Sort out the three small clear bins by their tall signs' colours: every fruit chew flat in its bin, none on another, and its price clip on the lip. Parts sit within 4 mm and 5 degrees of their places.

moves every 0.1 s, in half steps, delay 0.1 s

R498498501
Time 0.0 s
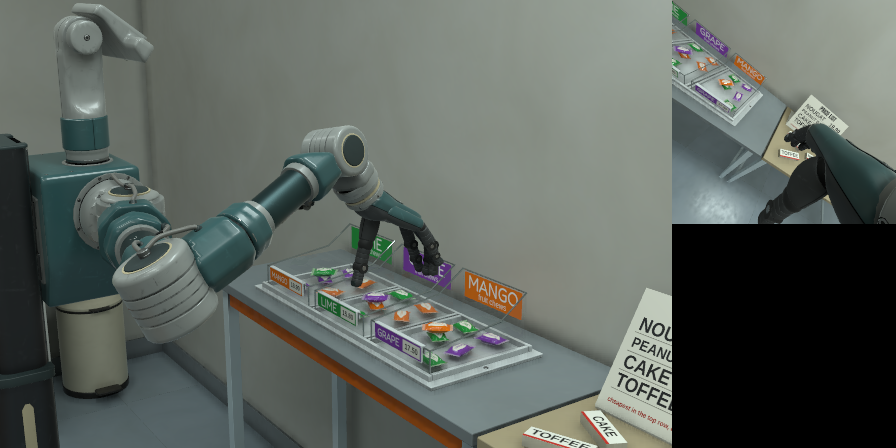C515 R519605581501600501584499554096t515488623i521606624m504606625r487607622l472604602e449585508

Rm500498500
Ri498500500m500481499r500489501l500498501
R497500503i496500500m500456485r500458494l502476507
Ri495500500m502446462r502437467l506446496
Rm502461457r503451448l507440468
Ri498500500m502484470l505463455
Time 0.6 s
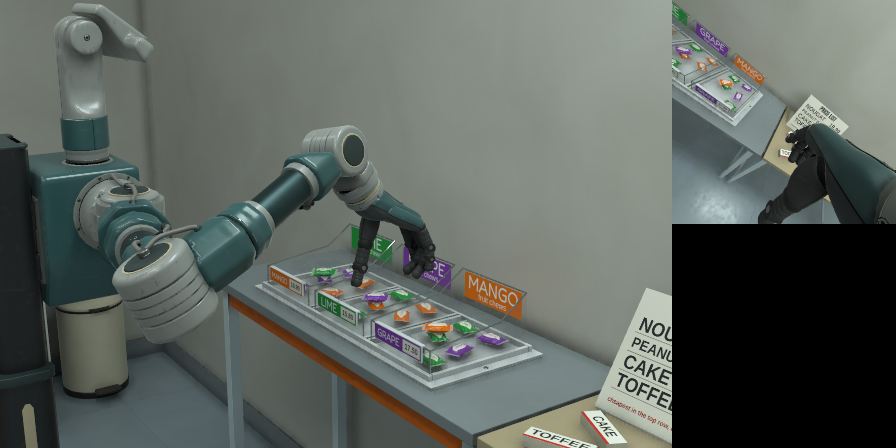C515 R519605581501600501584499554080t515488623i517606624m504560608r488560612l474575609e449585508

Rl501490466
Rm500499494
Rm500500496r500500498l500502495
Rm500500497r500501496l501501497 B501503500
Rr500501496 B505511500
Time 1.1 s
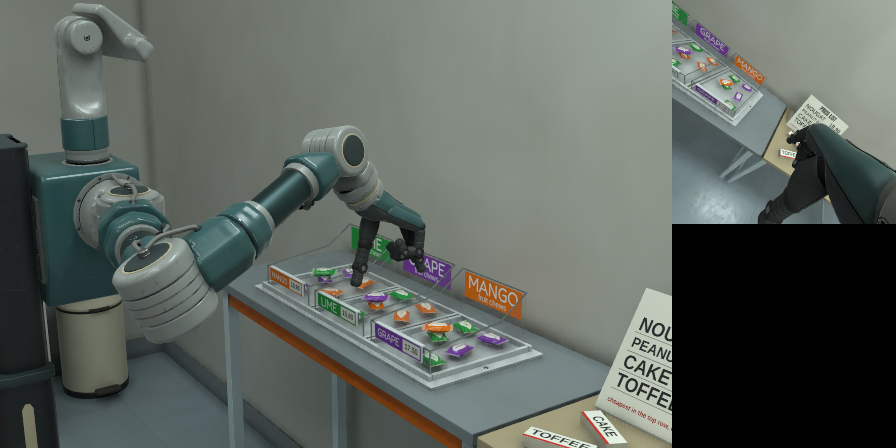C515 R519605581501600501584499554072t515488623i515605624m506544576r490539570l478539562e449585508

Rr500500498l500500499 B509523500
Rr500500499 B514535499
B518544499
B521552499
B523557499
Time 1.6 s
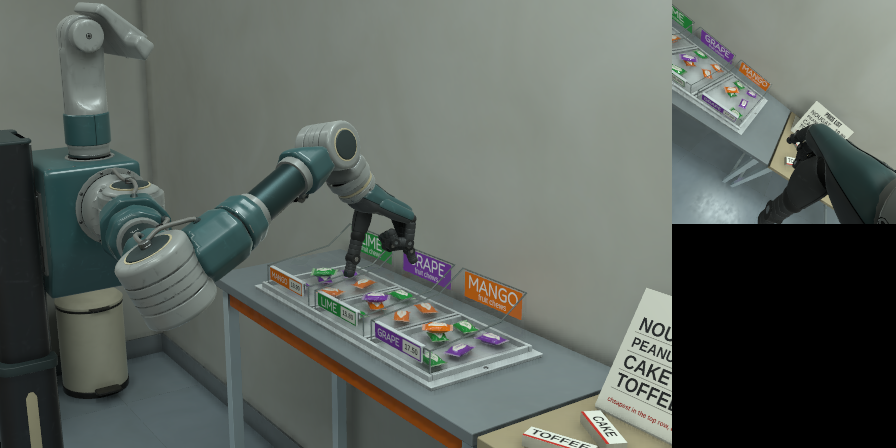C515 R516605595501600501584499554072t515488623i515606624m506544574r490540566l479539560e447585522

B525560499
B525561499
B525560499
B523557499
B521552499
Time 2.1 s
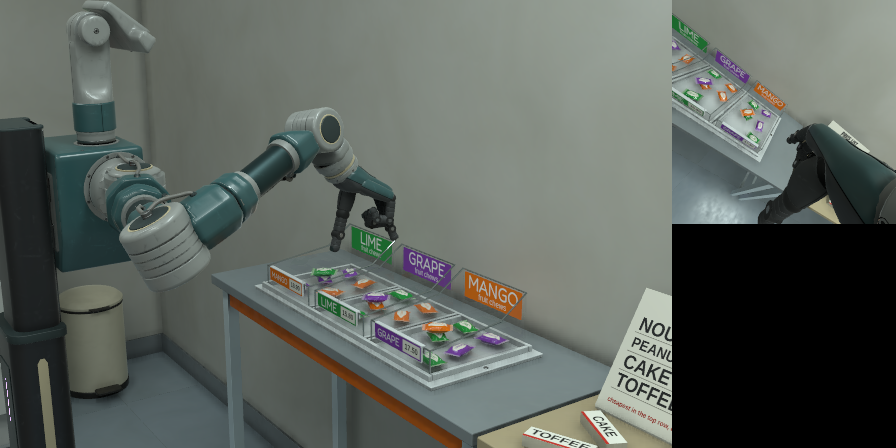C515 R510605629501600501585499553072t515488623i515606624m506544574r490540566l479539560e440585555

B518545499
B514536499
B510525500
B505513500
hold
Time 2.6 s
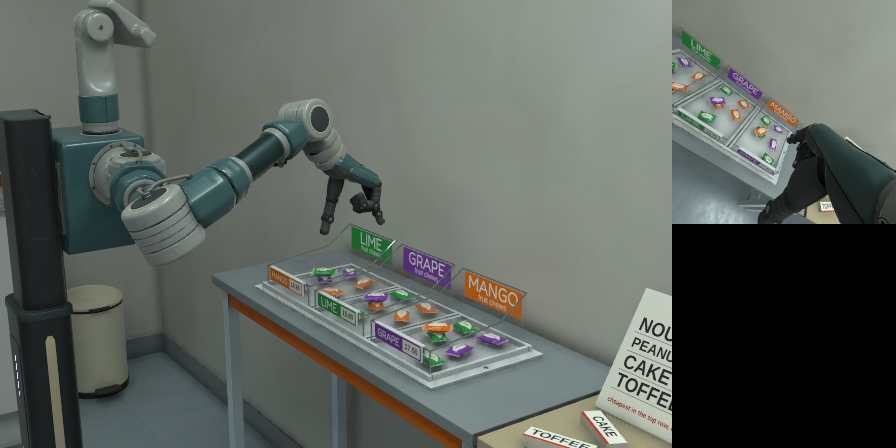C515 R506605652501600500585499553072t515488623i515606624m506544574r490540566l479539560e435585578

hold
hold
hold
hold
hold
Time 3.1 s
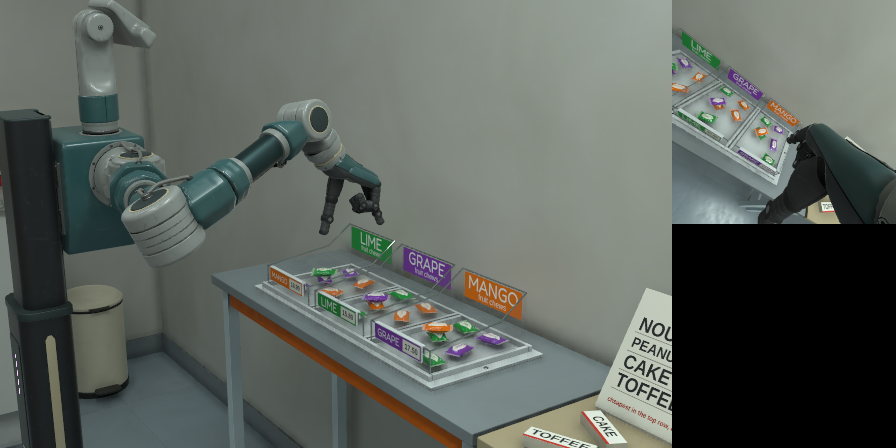C515 R506605652501600501585499553072t515488623i515606624m506544574r490540566l479539560e435585579

hold
hold
hold
R497498503
R494498508505502502500
R492500513510504505500
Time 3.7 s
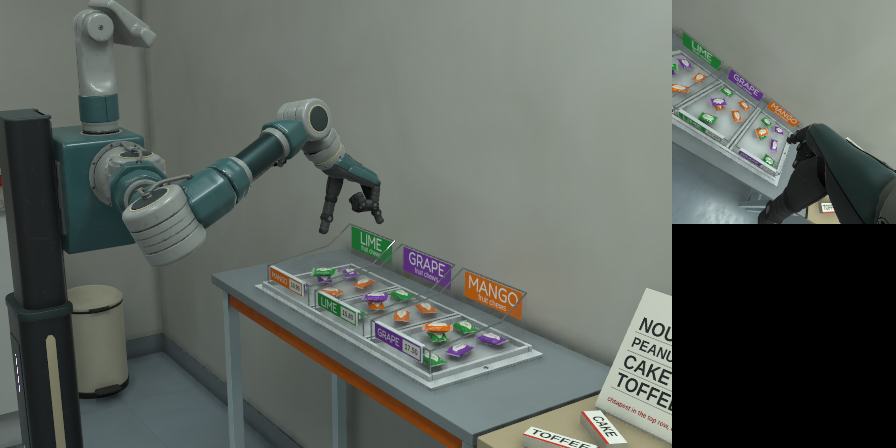C515 R506605653501600501585499553072t515488623i515606624m506544574r490540566l479539560e436585579

R490500519514506510500
R488500526520508514500
R485498535525510517500
R482494540531514521500
R479490543537516525500
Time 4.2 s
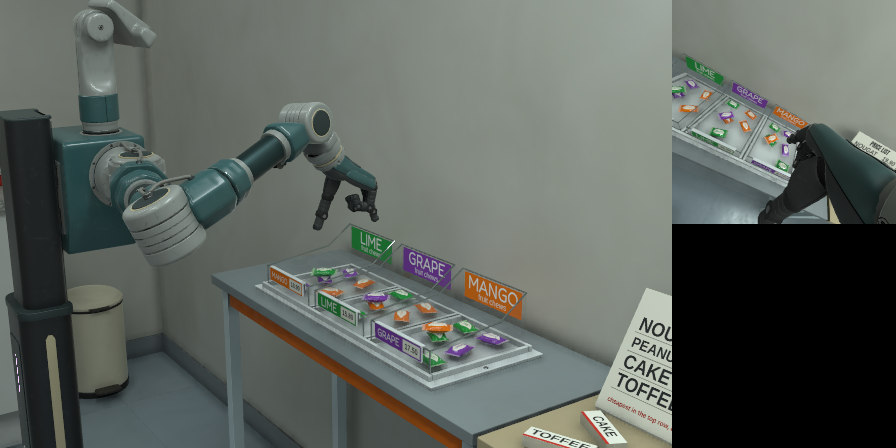C515 R503605659491598516588500548072t515488623i515606624m506544574r490540566l479539560e436585579

R479486548541520532500
R478482550545522537500
R478476552547526543500e490492497
R482468551552528550500
R484460550554530557500
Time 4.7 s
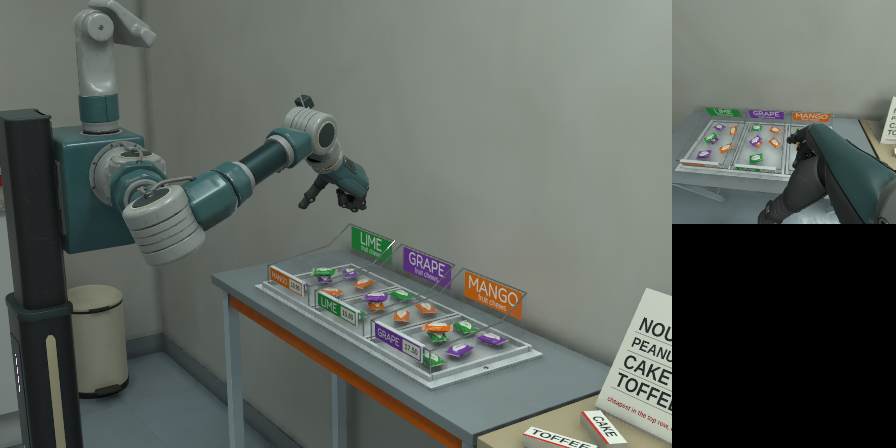C515 R497600673469578554593514533072t515488623i515606624m506544574r490540566l479539560e435585579

R491452546556534563500
R498448541556536569500
R508444533557536577500
R518442526560536585500
R529440515562538591500
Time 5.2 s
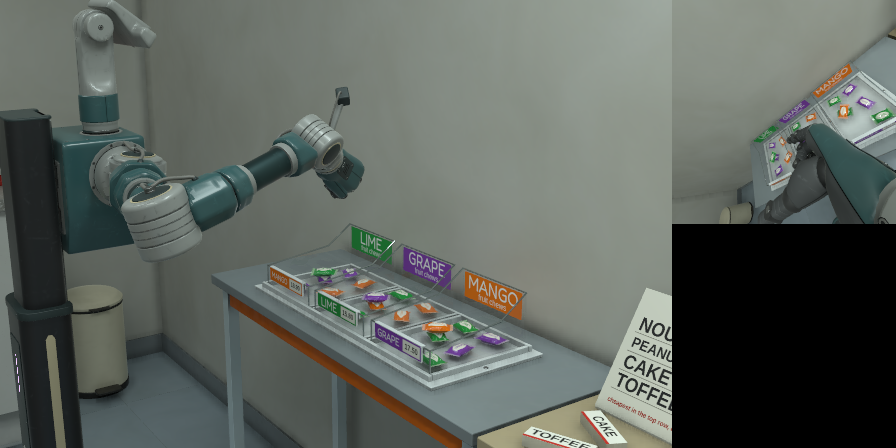C515 R495585685463517591580556522072t515488623i515606624m506544574r490540566l479539560e435584579

R542444504562538597500
R553454494562538603500
R562466482564536609500
R568478472566534615500
R574492463569534618500
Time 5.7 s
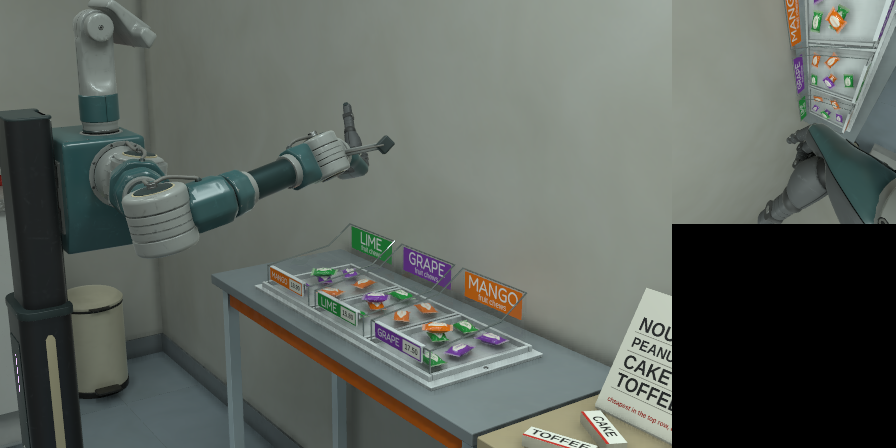C515 R510570685515450585520586547072t515488623i515606624m506544574r490540566l479539560e434583579

R574512457570534620500
R572528451573532623500
R567542449577530621500
R559554451580532618500
R552564454582534617500
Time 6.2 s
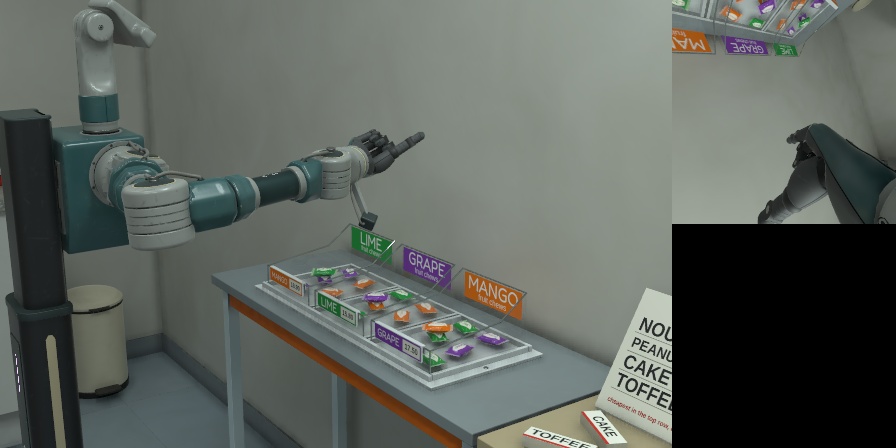C515 R533575671588471538470527591072t515488623i515606624m506544574r490540566l479539560e434581579

R545574461582538617500
R540578469576544613500
R530574483564546598500
R521566495548544581500
R513552502532542567500
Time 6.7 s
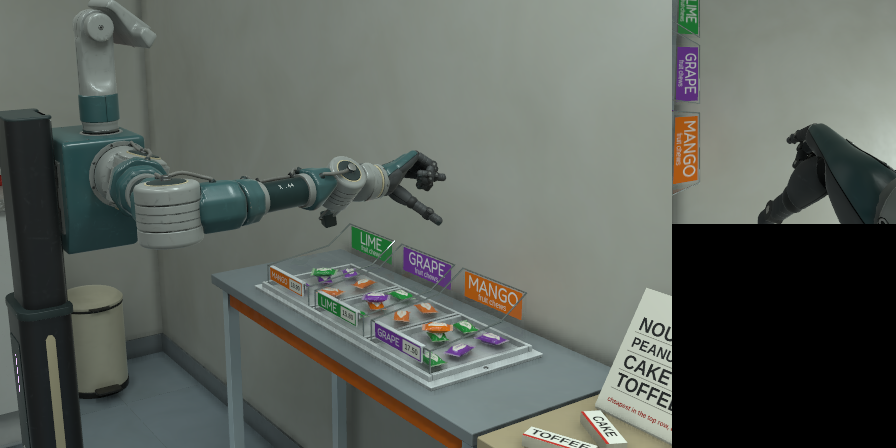C515 R545598661583554511522450584072t515488623i515606624m506544574r490540566l479539560e438582580

R508544504522540556500
R502536506515538548500
R498530505511536543500
R493524505510536539500
R488520502506536536500
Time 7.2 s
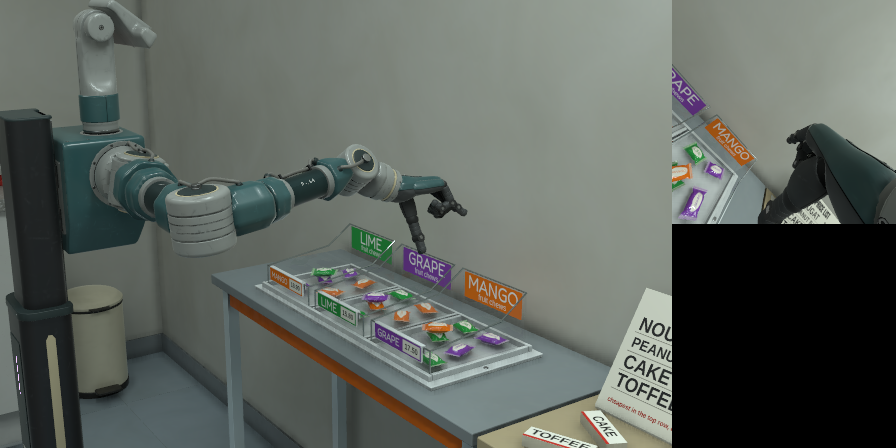C515 R546611661548588501573460556072t515488623i515606624m506544574r490540566l479539560e449585585

R484514502505534532500
R482510502504534528500
R482508502502532525500
R482506502500530523500
R479502501499528522500
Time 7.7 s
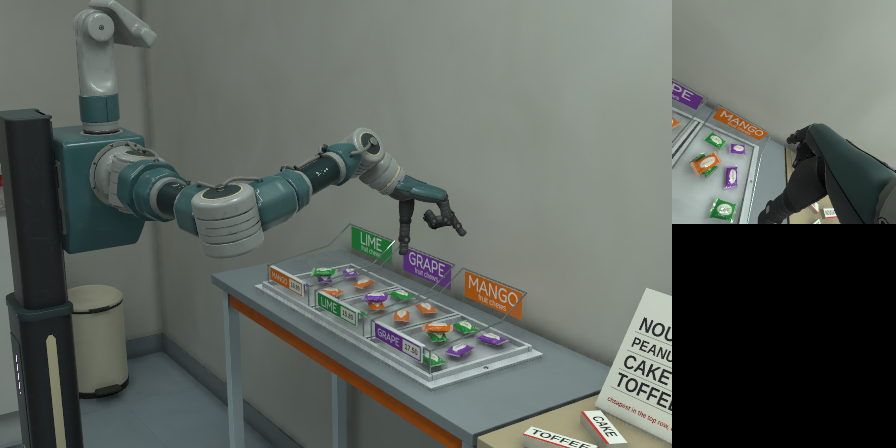C515 R542616661521598495594482527072t515488623i515606624m506544574r490540566l479539560e458586591

R479498501500526517500
R478498499499522515500
R481498500498520513500
R483496500498518511500
R485494501497514510500
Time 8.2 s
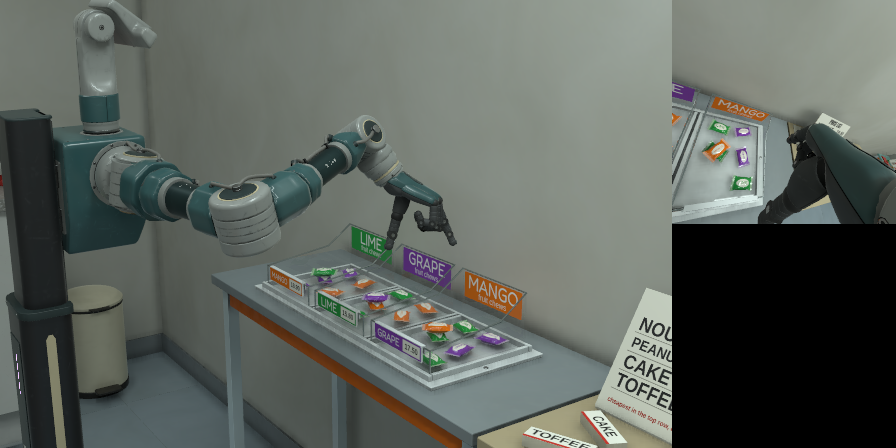C515 R536617660503600492600497505072t515488623i515606624m506544574r490540566l479539560e464587595

R487494500498512507500
R490496501499510504500
R492498501499506503500
hold
hold
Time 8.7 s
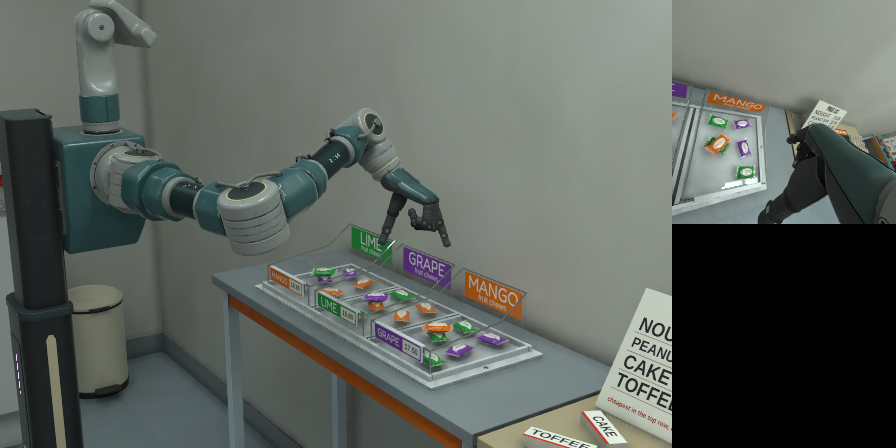C515 R534616660497600491600503494072t515488623i515606624m506544574r490540566l479539560e466587598

hold
hold
hold
R494498502
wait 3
R498488501t500505501i500496501
R501480502498502501500t500510502i500490502
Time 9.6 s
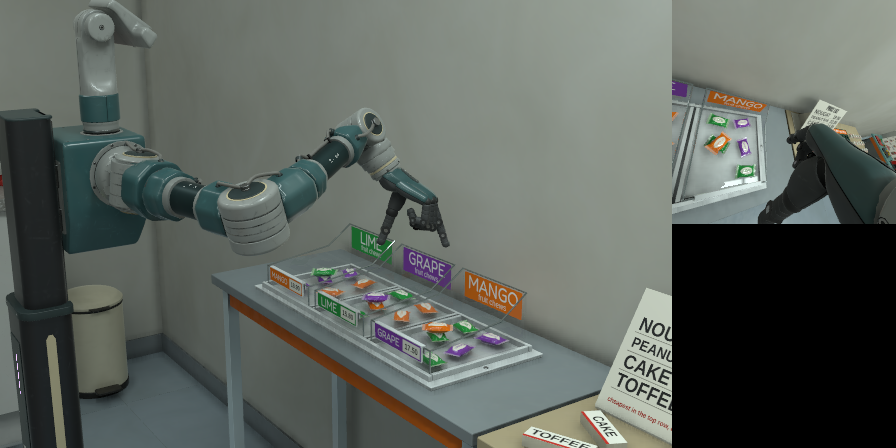C515 R534616660496599490600503494072t515488623i515605624m506544574r490540566l479539560e466587598

R511484507494512502500t500512501i500489501
R527494512489524504500t500513500i500487500
R549500519479540505500t500510500i500489500
R564502524473550507500t500511500i500488500
R569502527471554508500t500512500i500489500
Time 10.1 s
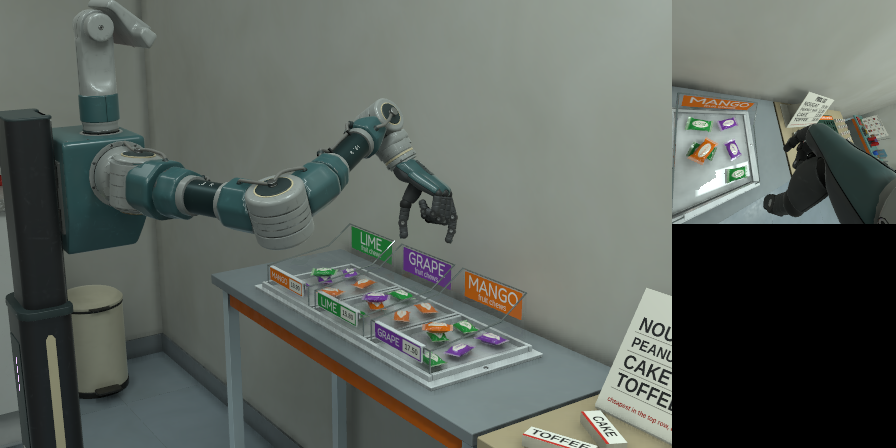C515 R541613662490598481596505472044t515506625i515586625m506544574r490540566l479539560e476588608

R564500524471554508500t500505500i500495500
R551498518476544504500t500498500
R536498511482532502500t500502500i500498500e522444573
R518502502489518500500t500503500e510454541
R506512498497508499500
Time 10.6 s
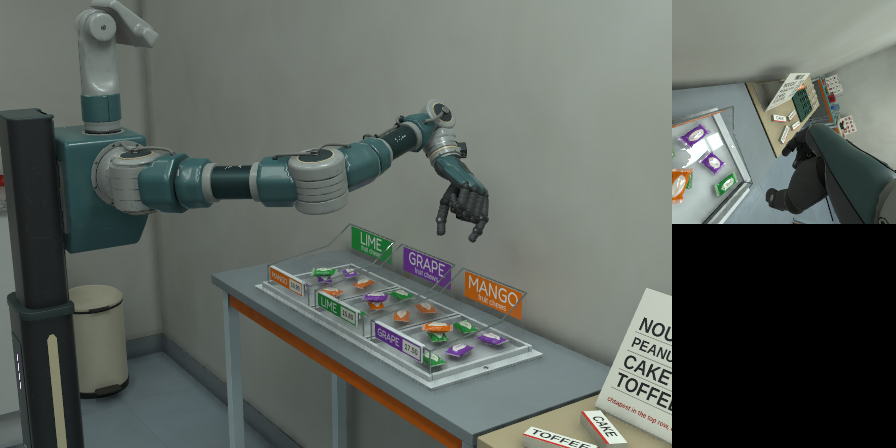C515 R555614667474591469578500437032t515513625i515578625m506544574r490540566l479539560e490582637

R500542500t500509499i500490499m500500499r500500499l500500499
R498568501t501522496i502477495m500500497r500500497l500500497
R496586501t500502500i500499500m500499500r499500500l501500500
R496594501t500493501i499510502m500500501r500500501
R496598501i498514502m500500502
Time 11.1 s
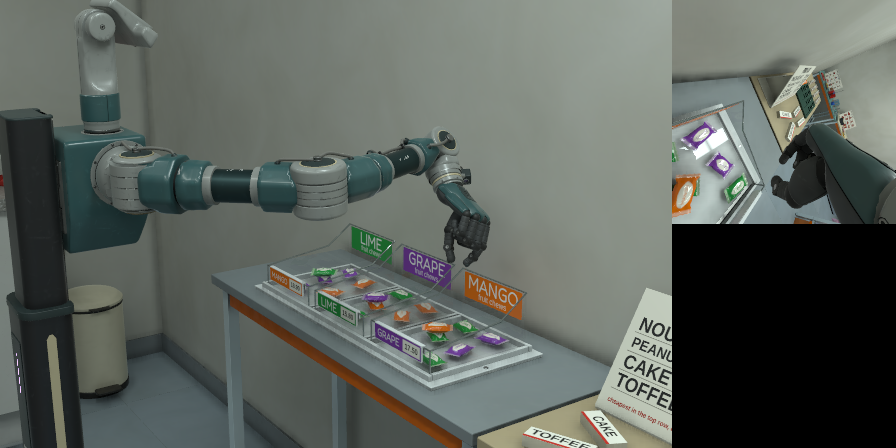C515 R556629667474591469577500436014t516526624i516567624m506543573r490540565l479539559e490585637

R498600501i499506500e499538504
R498600501e501532510
R496596501e500538511
R496582499e500540513
R496566499499500498500e500530513
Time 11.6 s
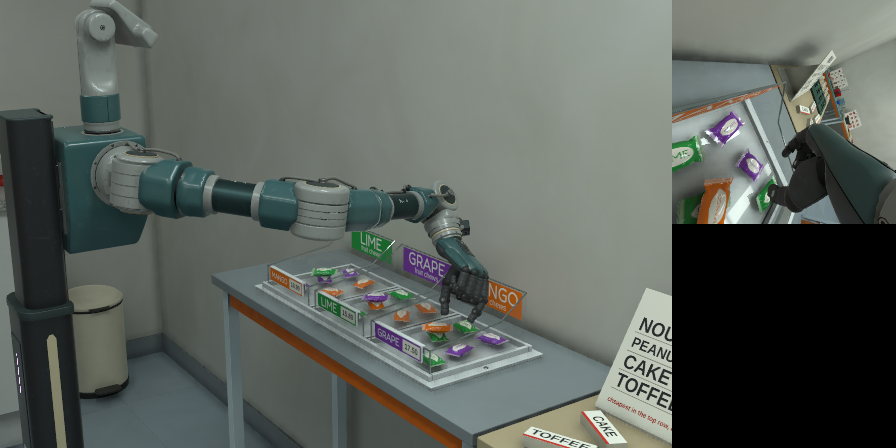C515 R556656667474591469577500436027t515518625i515577625m506543574r490540566l479539560e490595639

R497540499
R496518501
hold
hold
R498498501
hold
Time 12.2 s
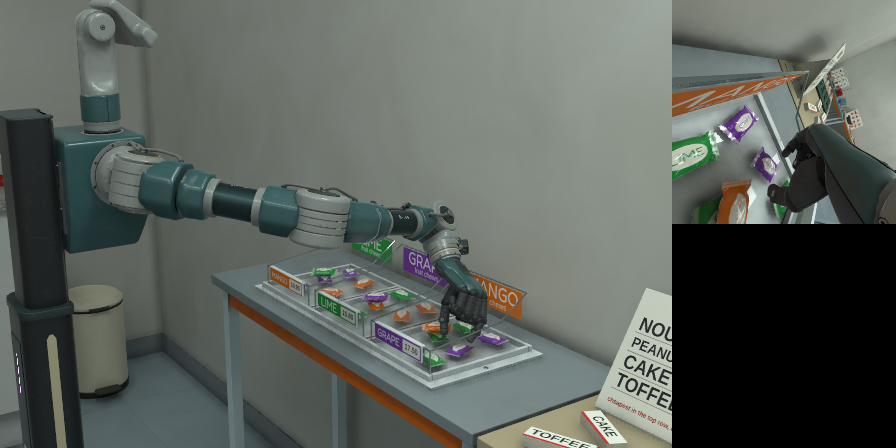C515 R556664667475591469577500436027t515518625i515577625m506543574r490540566l479539560e490600640

hold
R500506500
R504516499
R504526499
R501530497t500505500i500497500
R497526499t500507500i500495500
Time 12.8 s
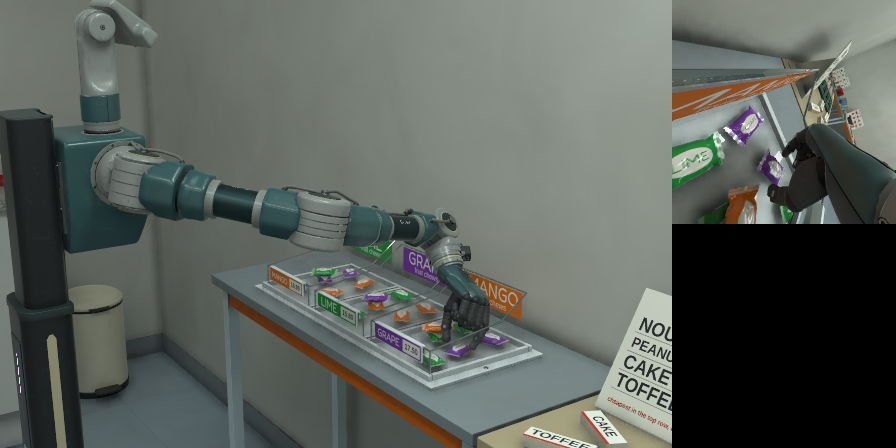C515 R557668667474591469577500436027t515518625i515576625m506543574r490540566l479539560e490601642

R496518501501502497500
R496508501t500505500i500495500
R497502499500500500500i500498500
R497502499t501504499i501496499m500500499r500500499l500500499
Rt501505499i501495499m500500497r500500497l500500497
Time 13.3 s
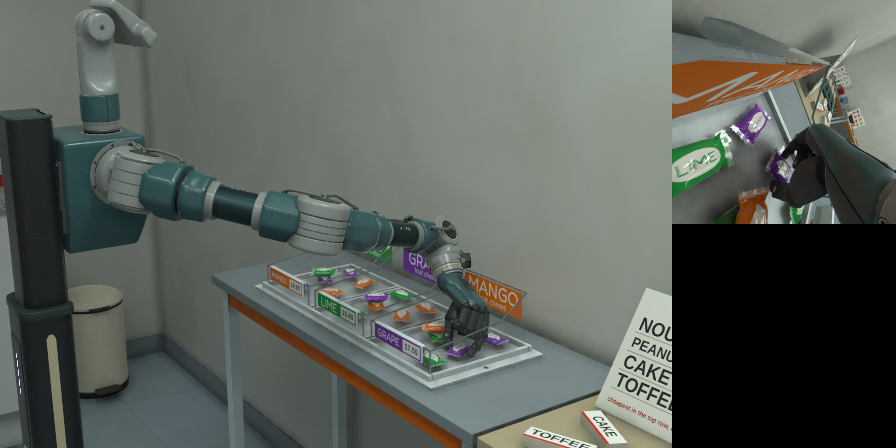C515 R557671667474592469577500436019t514524625i515572625m506543574r490540566l479539559e490603642

Rt501507498i501494499
Rt501506499m500500497r500500497l500500497
R496500499m500500497r500500497
R496488501
R493472505500498500500m500500497r500501498l500501498
R483442517500486500500t501505499
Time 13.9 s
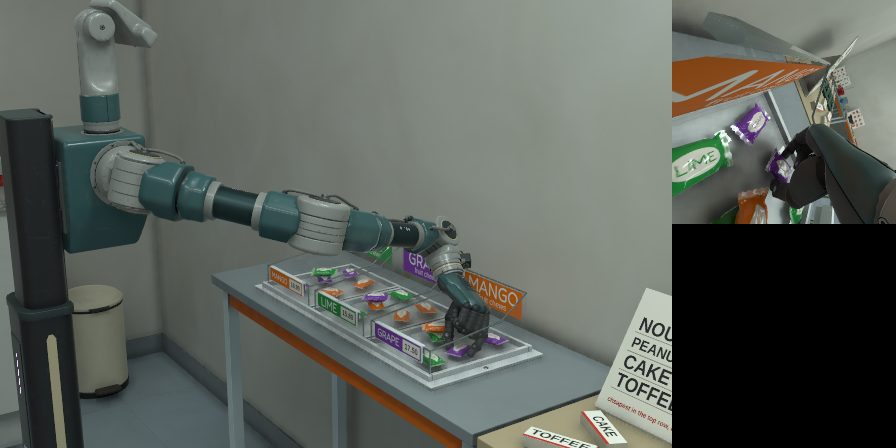C515 R557671667474592469577500436018t515525624i515572625m506543569r490540561l479539555e490603642

R467418533500472500500t501504499i500496499
R447410548500456500500e492458452
R431418563500444500500m500500501l500500501e490460455
R422444568498438501500e487474458
R420468568498436501500e488486466
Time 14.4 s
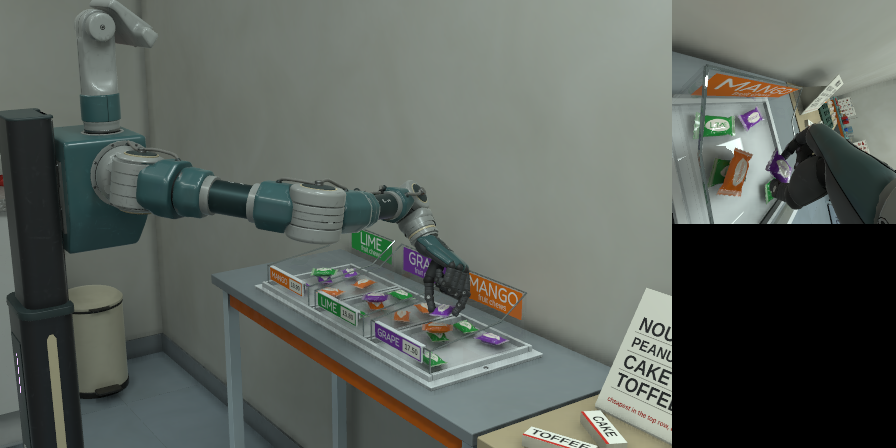C515 R547652676486592463592499462018t515524624i515572625m506543567r490541560l478540554e488594632

R420488568499434503500t500505499i501495500e489496476
R420496568501434502500i501494500m500501499e491500480
R420502568501434502500t500506499l501500499e493500486
R423502565500436500500r499501499e494500489
R435504555500446500500m500500499e496498489
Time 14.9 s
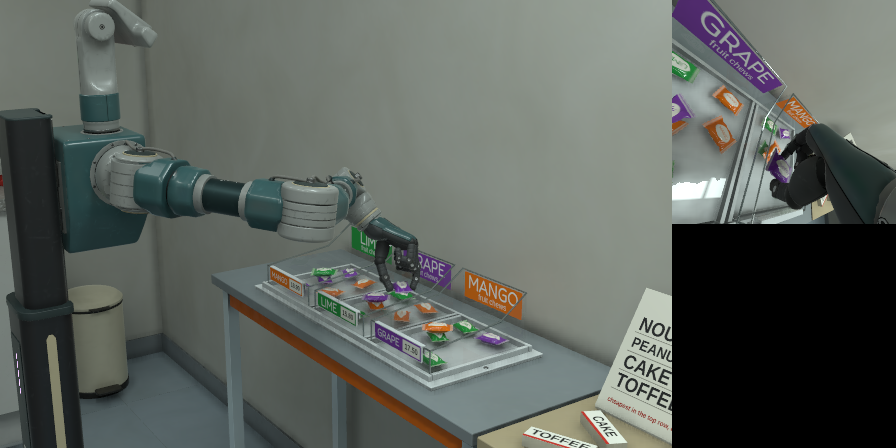C515 R528648694509591460598499521018t515525624i515572626m506544567r490541560l478540555e486592625

R447514542500458500500
R469536526501474502500
R485556512t500504499i500495499
R494566502m500500501r500500501
R496560499500500500500l500500501
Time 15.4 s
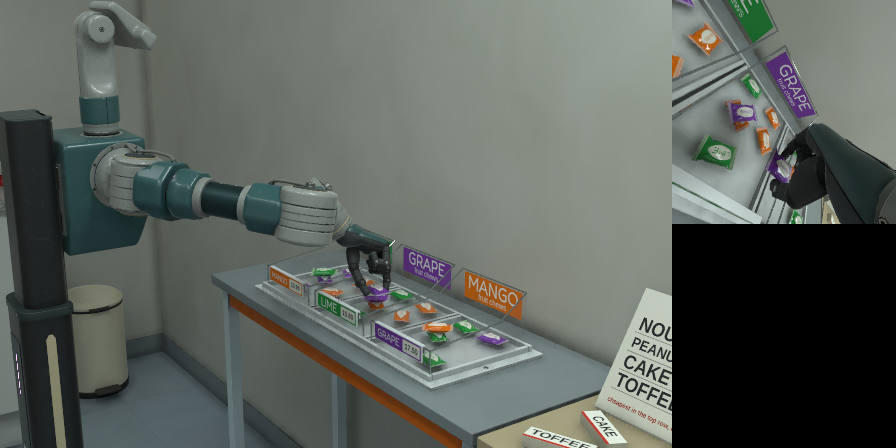C515 R517655703521591465586500551018t515525624i515572626m506544566r490542559l479540554e486595625

R496538499
R498516501
hold
R498500501
hold
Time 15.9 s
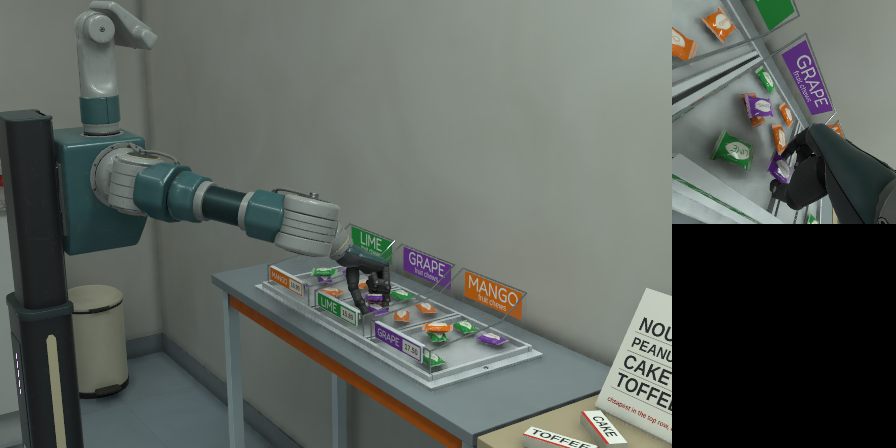C515 R517664703521591465586500551019t515524624i515571625m506544567r490542560l478540555e486599626

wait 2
R499506498500498500500
R501516496500496500500
R498526494500496500500
R497528497500496500500t500504500i501497500
R497524499t500501500i500499500
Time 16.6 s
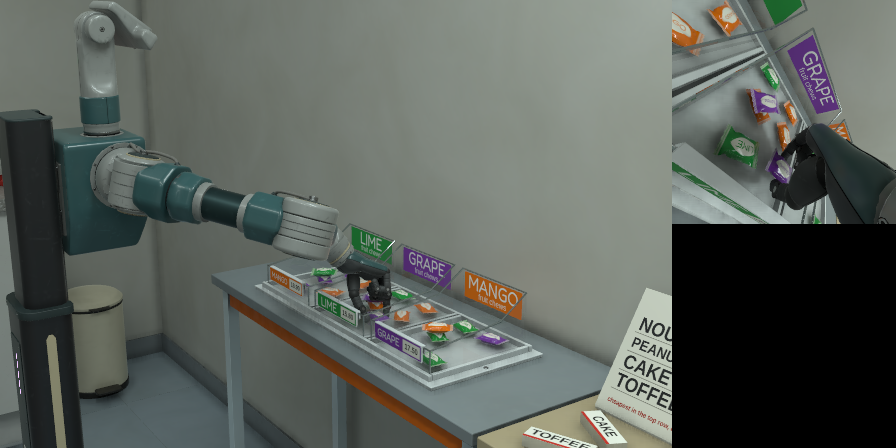C515 R517668702522591466584500554019t515524624i515571625m506544567r490542560l478540555e485600625

R498516501t500499500i500501500e500498500
R498508501i500501500
R498502501t500498500i500502500
Rt500498500i500503500
Rt500498500
